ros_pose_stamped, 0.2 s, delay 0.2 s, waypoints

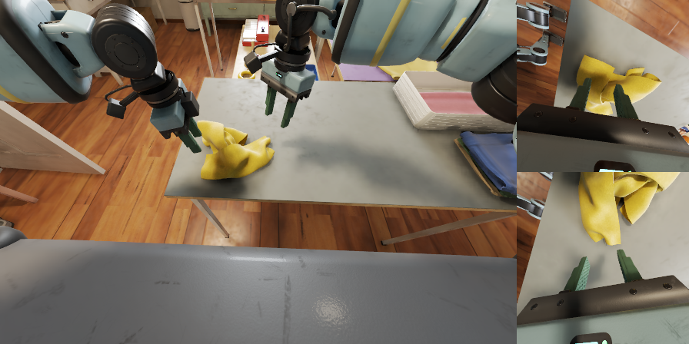R 554 -33 118, -11 11 -99, 74 67 -1, 50. L 477 164 106, 2 -14 -99, 98 19 -1, 40. Base. Camera 203 3 426, 51 2 -86, 4 -100 0
right_pose: {position: {x: 0.5542, y: -0.0329, z: 0.1177}, orientation: {x: -0.404, y: -0.911, z: -0.028, w: 0.073}}
right_gripper: {position: 0.0497}
left_pose: {position: {x: 0.4767, y: 0.1645, z: 0.1058}, orientation: {x: 0.636, y: 0.768, z: -0.048, w: 0.053}}
left_gripper: {position: 0.0405}
base: {forward: 0.0000, left: 0.0000, turn_left: 0.000}

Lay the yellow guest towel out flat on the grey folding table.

right_pose: {position: {x: 0.5646, y: -0.0065, z: 0.0900}, orientation: {x: -0.405, y: -0.911, z: -0.032, w: 0.074}}
left_pose: {position: {x: 0.4806, y: 0.1685, z: 0.0776}, orientation: {x: 0.698, y: 0.712, z: -0.055, w: 0.055}}
base: {forward: 0.0000, left: -0.0001, turn_left: 0.000}
